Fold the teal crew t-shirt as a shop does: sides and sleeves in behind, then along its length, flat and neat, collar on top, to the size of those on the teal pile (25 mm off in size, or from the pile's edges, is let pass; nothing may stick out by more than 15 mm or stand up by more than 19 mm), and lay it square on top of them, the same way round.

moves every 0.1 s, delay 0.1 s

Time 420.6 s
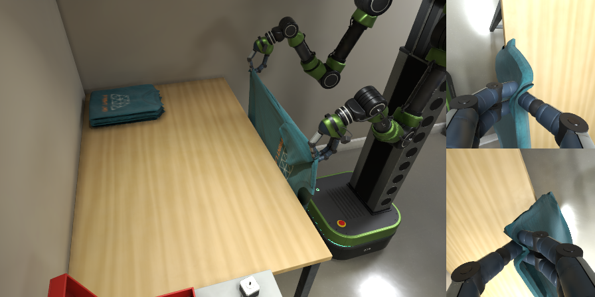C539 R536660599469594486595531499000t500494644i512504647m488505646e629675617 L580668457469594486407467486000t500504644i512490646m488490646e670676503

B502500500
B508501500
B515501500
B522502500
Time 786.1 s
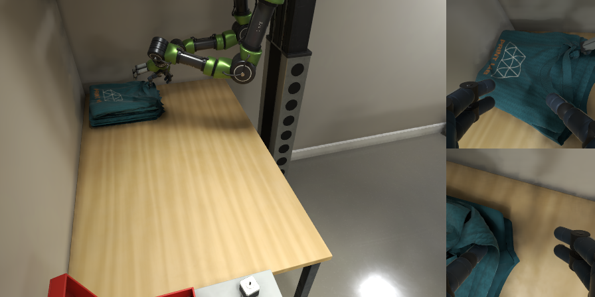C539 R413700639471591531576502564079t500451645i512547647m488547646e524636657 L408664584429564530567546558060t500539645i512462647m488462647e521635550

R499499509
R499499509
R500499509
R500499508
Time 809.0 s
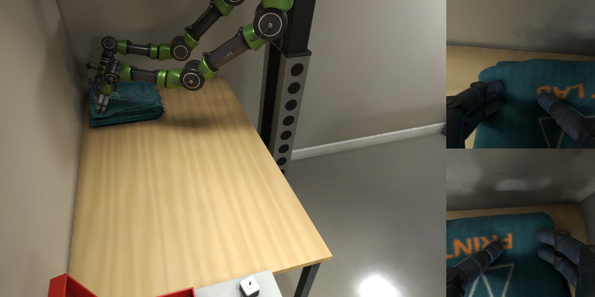C539 R338698611452587491470493595040t500470645i512527646m488527647e445654644 L354697570456588480470507595040t500529645i512473647m488471647e471646555

R500500499m500501500
hold
Rt500501500
Lm500502500
Rm500501500
hold
hold
Lt500499500m500502500
Lm500502499
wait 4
Rm500501501
Lt500501500
Li500499500
Rm500501500 Lm500502501
hold
hold
hold
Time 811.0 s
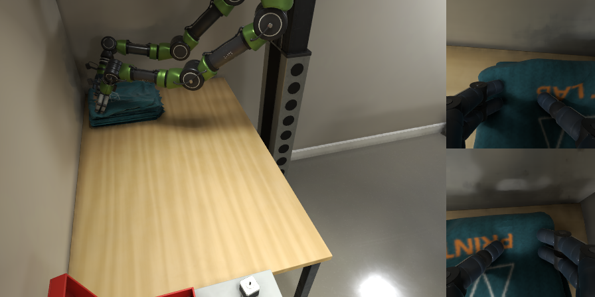C539 R338698610453588491470493595040t500471645i512527646m488528647e445654644 L354697570456587480470507595039t500529645i512472647m488472646e470646555

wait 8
Lm500502499
hold
hold
hold
hold
Rt500499500
hold
Lm500502500
hold
hold
hold
Lt500499500
Rt500501500
L501501499
L501503499
L501504499500500501500
L501504499
Lt500501500m500502501
hold
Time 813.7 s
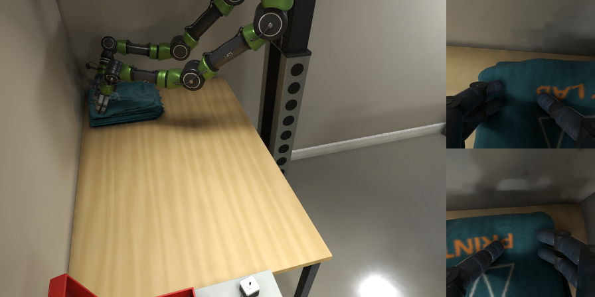C539 R338698610453588491470493595039t500471645i512527646m488528647e445654644 L354698570455587479470507595039t500528645i512472647m488472646e471646555

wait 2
Rt500500501
hold
L500504499
L498504499i500500499
L496504499
Rt500500499 L495505498
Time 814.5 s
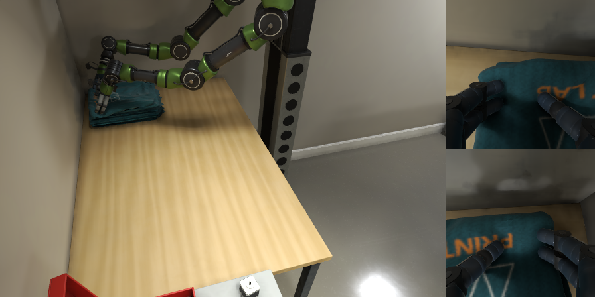C539 R338698610453588491470493595039t500471646i512527646m488528647e445653644 L354698570455587479470507595039t500529645i512472646m488472647e470645556

Rm500501501 L494505498m500501500
Rt500499499 L494506498501501500500i500500501
L495506498
L497505498
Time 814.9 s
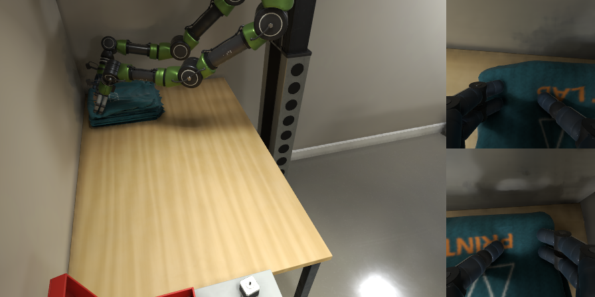C539 R338698610453588491470493595039t500471645i512527646m488528647e444653644 L352698570456587479470507595039t500529645i512472646m488472646e468643556

L498505498
hold
Rm500501500 Lm500501502
Li500499500
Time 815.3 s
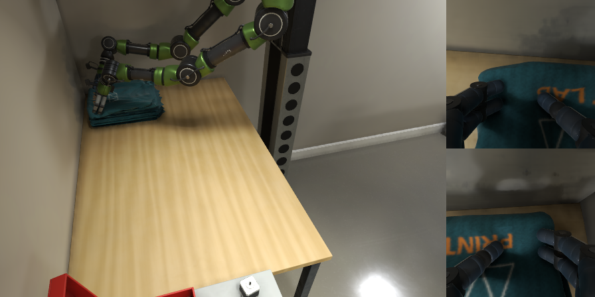C539 R338698610453588491470493595040t500471645i512527646m488528647e444653644 L351698570456587479470507595039t500529645i512473647m488472646e467641555

hold
Rt500500501
hold
Rm500501500
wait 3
Rm500501500
hold
Lt500500501
hold
Rt500500499
hold
hold
Rm500501500 Lt500500499m500501502
hold
R500502500 L500506498
R500503499500501501500t500500501
R501504499
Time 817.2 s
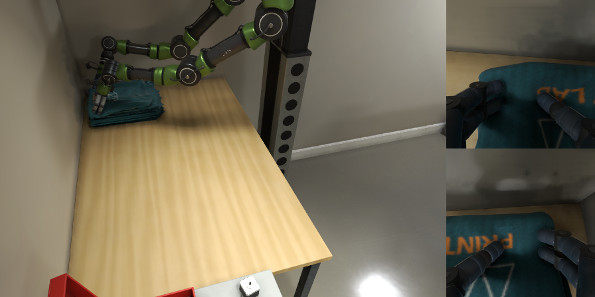C539 R338698610452588491470493595039t500471645i512527646m488528646e445654644 L351698570456587479470507595039t500529645i512472647m488473647e467641555

R501504499 L500507497502500501500m500500501
hold
hold
hold
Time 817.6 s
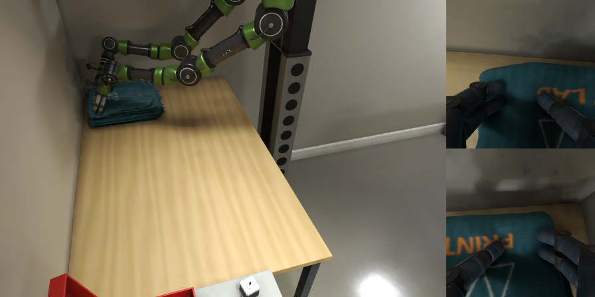C539 R338698610452587491471493595039t500472646i512527646m488528646e445654644 L351698569455587480470507595039t500529645i512472647m488473647e467642555

L499507499m500499501
R499504499 L498507498
R497504499t500499500m500500501 L497507498
R495504499 L496507497m500499502
